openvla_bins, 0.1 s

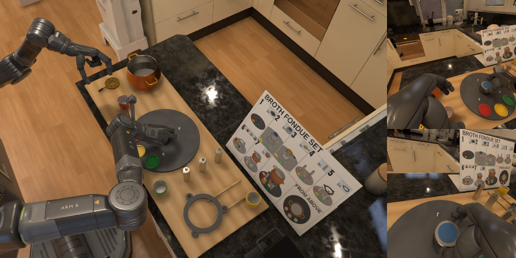R -121 18 1183, 5 14 99, 99 10 -7, 51, tips 15 14 124, 23 82 125, 6 80 125, -10 43 56, -22 42 51. L -338 -189 1100, 29 83 47, -84 46 -29, 66, tips 15 -7 124, 23 -87 126, 6 -88 125, -10 -41 66, -21 -39 60. Base. Camera 1074, 0 -54 -84

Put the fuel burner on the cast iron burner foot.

127 130 131 128 128 128 96 128 128 128 128 128 128 128 128 128 128 128 128 128 128 128 128 128 128 128 128 128 173 128 128 128 128 128 128 128 128 128 128 128 128 128 128 128 128 128 128
